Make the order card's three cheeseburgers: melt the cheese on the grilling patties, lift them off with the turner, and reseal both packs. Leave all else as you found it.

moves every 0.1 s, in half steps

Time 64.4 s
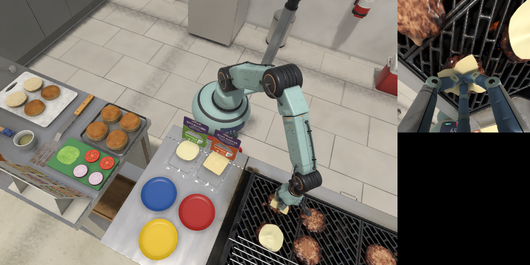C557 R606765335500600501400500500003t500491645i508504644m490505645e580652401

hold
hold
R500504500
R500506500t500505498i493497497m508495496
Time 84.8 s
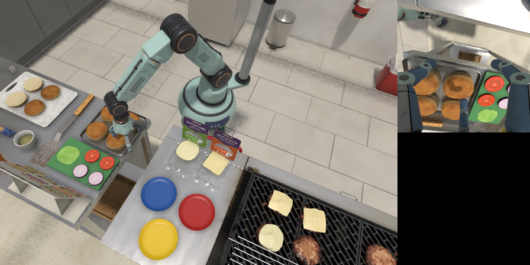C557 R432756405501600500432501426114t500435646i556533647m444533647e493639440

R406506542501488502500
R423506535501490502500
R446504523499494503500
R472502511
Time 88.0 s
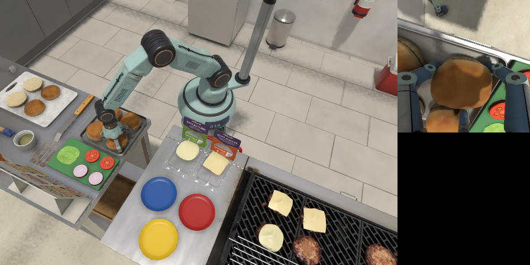C557 R417777412500600500438500422089t500442647i542524646m456526647e474654438

Rt500503500
Rt500504500i496498500m504497500
hold
R500478500t500503500m504498500
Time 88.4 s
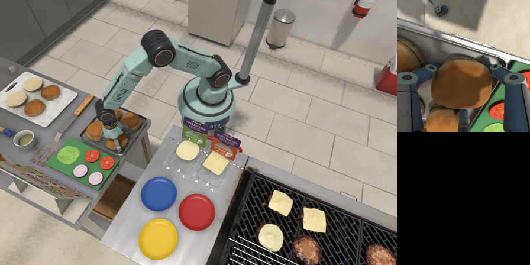C557 R417777412500600500438500422084t500445646i540523647m458524647e474654438

R500442500t500503500i497498499
R511422484500504500500m504498499
R526426455498508501500i497498500
R536448427497512499500
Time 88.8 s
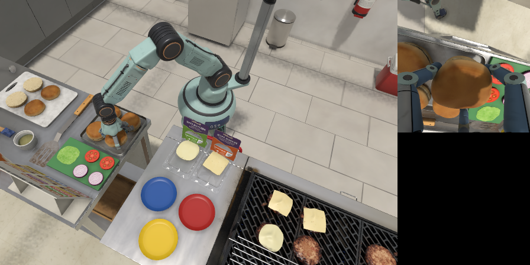C557 R421762405499600499434499425081t500446646i539522646m460523646e481647439

R544474413497516499500m502499500
R548492408497516499500i498499500m501499500
R550496404494516499500
R549496402494518499500
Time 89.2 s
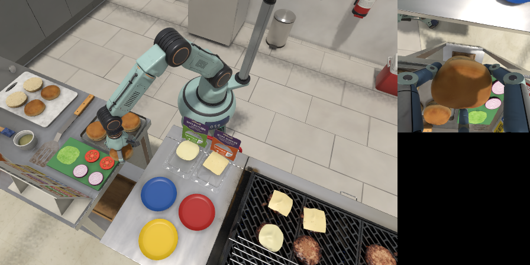C557 R431760385500600497425497433081t500446646i539522647m460523646e488647431

R550496404496518500500i499500500
R548496405496516500500
R548496405494516499500
R549496407494516499500
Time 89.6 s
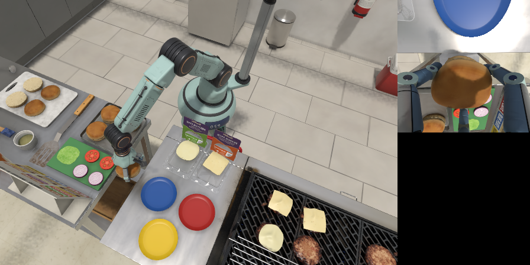C557 R442759364499600494418496444081t500446646i539523647m460523646e493650423

R550494404496516500500
R550496404496516500500t500501500
R548496405494518499500
R546496406494518499500
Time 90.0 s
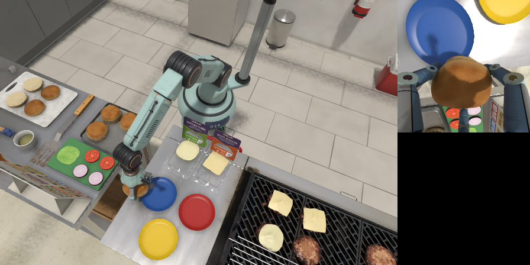C557 R453758343498600492411495455081t500446646i539523647m460523646e498655414

R548494405496516500500
R550496404496516500500
R549496402494516499500
R549496402494516499500
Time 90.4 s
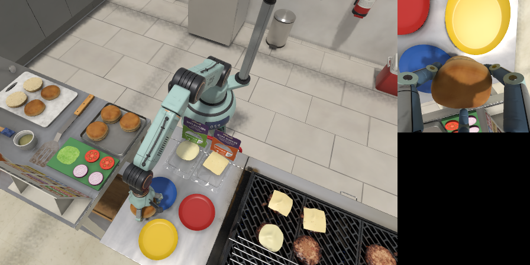C557 R463757322497599490406494466081t500446646i539523647m460523646e502664404

R550496404496518500500
R548502405496518500500
R545514407496518500500
R536538430496512500500
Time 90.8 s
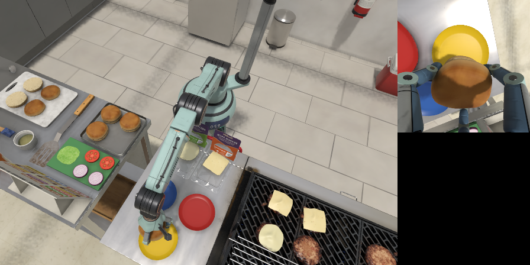C557 R474759302496599488402493479081t500446646i539523647m460523646e506682392

R520568461
R505572485
R500560496497500499500
R499536498t500500501i501500500m499500500
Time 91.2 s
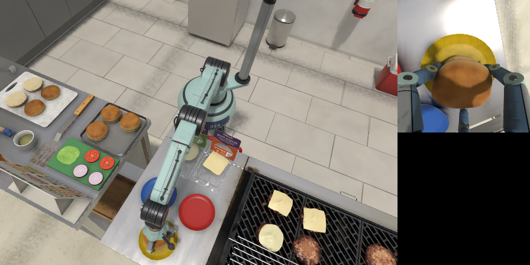C557 R476773299496599487402493480081t500446646i539523647m460523646e506694388

Rt500497500i506504500m494503500
R500500500t500494500i512507500m489506500
Rt500494500i512507500m489506500
Rm492505500
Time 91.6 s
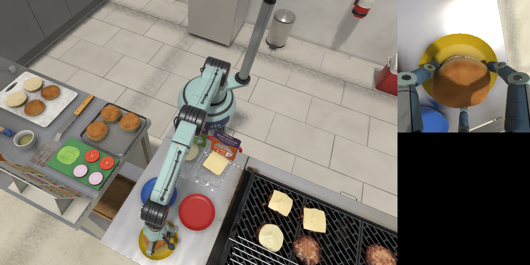C557 R476774299496599487402493480101t500440647i550529647m450529647e506695388

Rt500498500
hold
hold
Rm498501500
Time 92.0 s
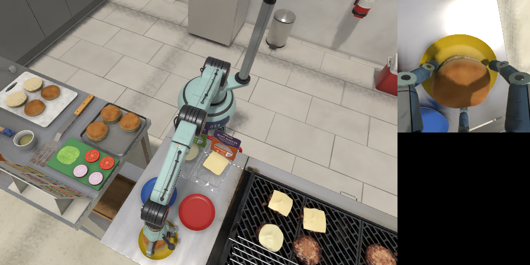C557 R476774299496599487402493480105t500439647i552530647m448530647e506694388

hold
hold
Rm498501500
hold
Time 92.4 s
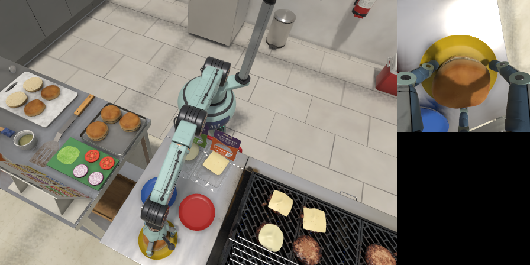C557 R476774299496599487402493480105t500439647i552530647m448530647e506694388

hold
R503490501
R506480501t500506500i495497500m504498500
R506482501t500502500i498499500m502499500
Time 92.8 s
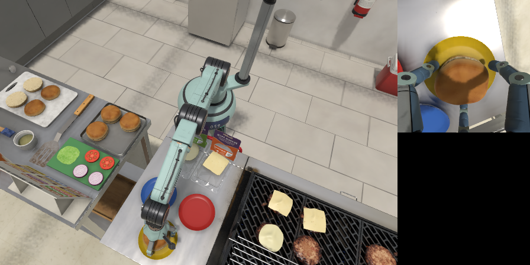C557 R476772299496599487402493480105t500440647i552530647m447531647e507693389

Rt500502500i497498500m503498500
Rt500502500i496498500m504498500
hold
Rt500503500i496498500m504498500
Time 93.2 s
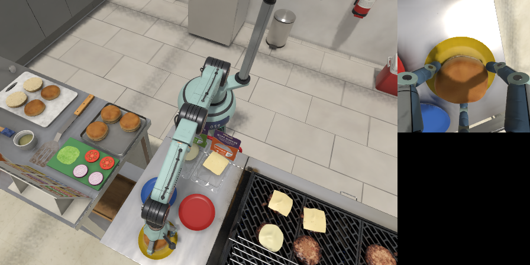C557 R476771299496599487402493480095t500444647i547527647m451528647e507692389

Rt500503500i496498500m504498500
Rm504498500
Rt500503500m504498500
Rt500503500
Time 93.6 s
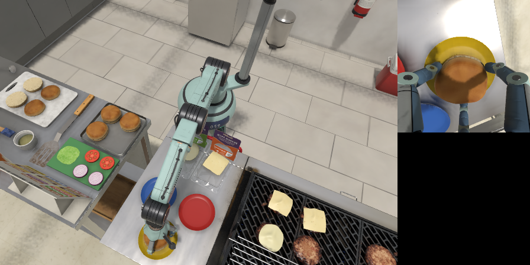C557 R476771299496599487402493480091t500446647i545526647m454527647e507692389

Rt500504500m503498500
Rt500501500i497498500m503498500
Rt500501500i496497500m504498500
Rt500501500
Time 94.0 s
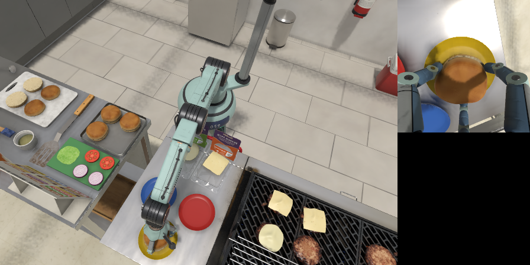C557 R476771299496599487402493480088t500447647i544525647m455526647e507692389

Rt500502500i496498500
Rm503498500
hold
R500494500t500502500m503498500
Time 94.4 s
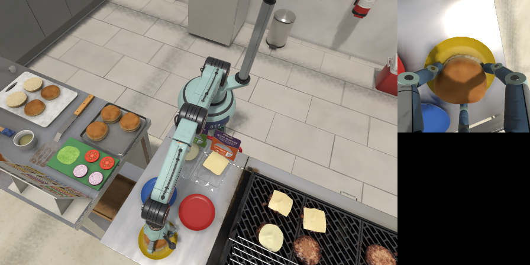C557 R476771300496599487402493480086t500448647i543525647m456526647e507692389

R501462502
R497428507t500503500m503498500
R486420530501496502500i497498500
R473434558503490501500m503499500
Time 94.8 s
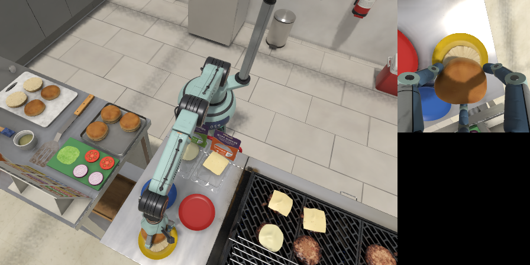C557 R474757304495599487403492478083t500449647i542524647m457524647e507683392

R459460581504486500500
R453488594504484500500m502499500
R450502599504482500500
R450504599504482500500
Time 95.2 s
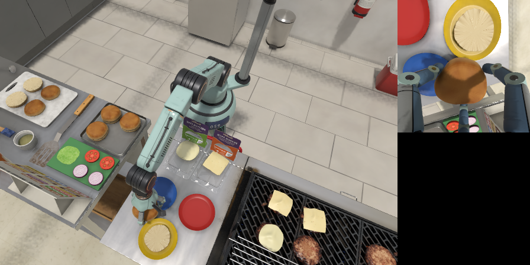C557 R464754324497599488406493466082t500449647i542524647m458524647e504664403

R450504599506484498500m501500500
R450504599506484498500
R451504598506482501500
R450502599506482501500
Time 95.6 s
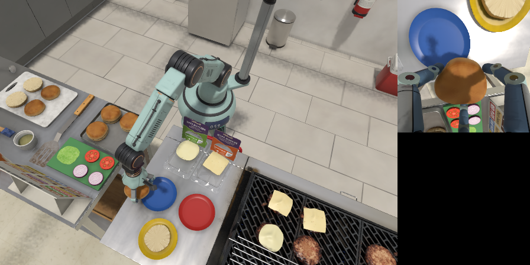C557 R453755345498600491412494454082t500449647i541524647m458525647e499654414

R450502599504484500500i499499500
R450504599504484500500
R450504599506482501500
R448502597506482501500
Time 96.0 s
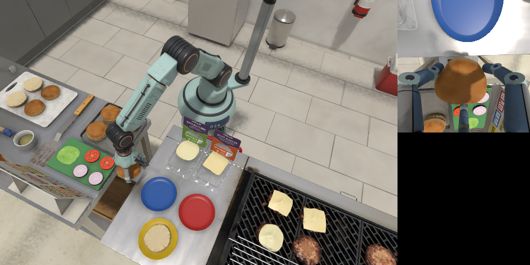C557 R442756367499600493418495442082t500449647i542524647m458525647e495648423

R450504596506484498500
R448504600504484500500
R448504597506482501500
R448502600506482501500
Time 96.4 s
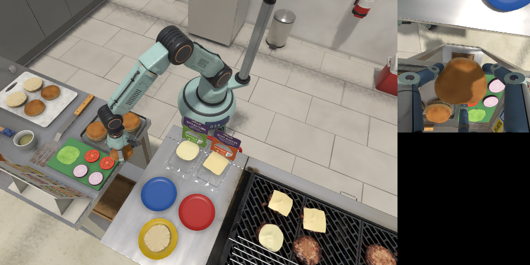C557 R430757389500600496427497432082t500450647i542524647m458525647e490645432

R450502599504484500500
R451506598504484500500
R454524591506484501500
R460544578506486501500
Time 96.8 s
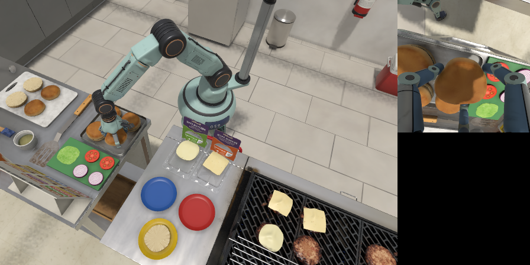C557 R421759407500600498435499424082t500450647i542524647m458525647e484645440

R476564544503492501500
R491578515
R500570500
R502552499
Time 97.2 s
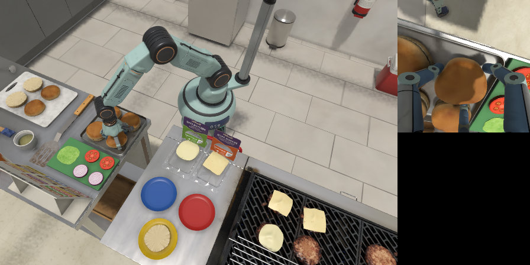C557 R417775413500600500437500422082t500450647i542524647m458525647e476652439

R500528500t500498500i502501500m498501500
Rt500493500i507504500m493504500
Rt500490500i510506500m490506500
Rt500491500i509506500m491505500
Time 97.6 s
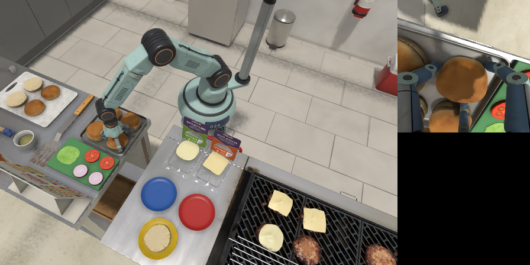C557 R417777413500600500437500422098t500442647i549528647m451529647e475653438

Ri506504499
Rt500498499
hold
hold
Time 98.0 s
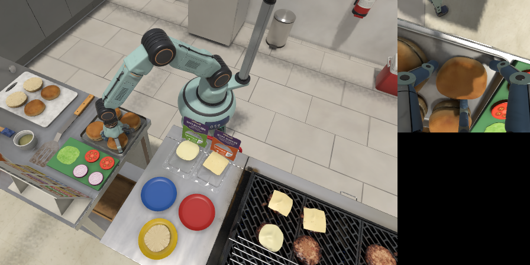C557 R417777413500600500437500422106t500439646i553531646m448531647e475653438

hold
R500464500
R501428502t500496500i503502500m496502499
R505412511500502500500
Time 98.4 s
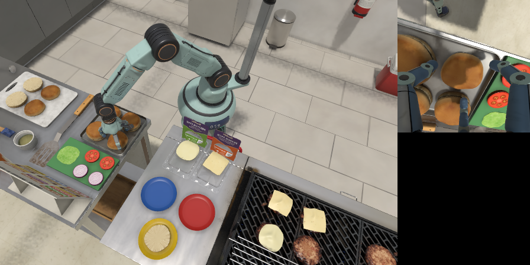C557 R418767413500600500437499422110t500437646i554532646m446531647e478649440

R509418521500508500500
R512444533500520500500
R516474544502532499500
R523494554502536499500
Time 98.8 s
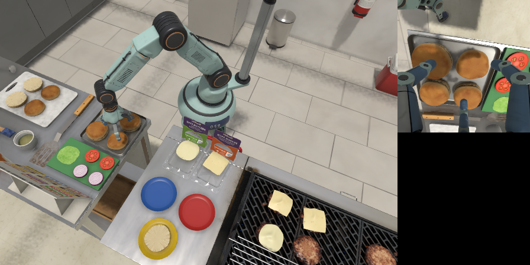C557 R421757421500600500425500434114t500435646i556532646m444533646e485641446

R523498559500536500500
R523500561500536500500
R523500559500536500500
R519500547500530500500
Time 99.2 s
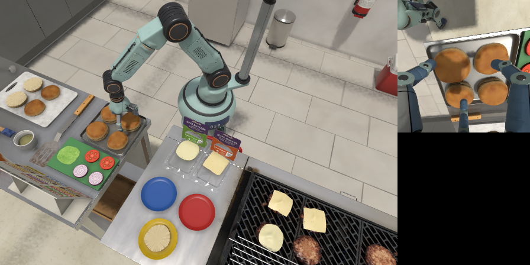C557 R426757434499600499410499457114t500435646i556533646m444533646e489637452

R513500535502522499500
R506500520502512499500
R503500508
hold
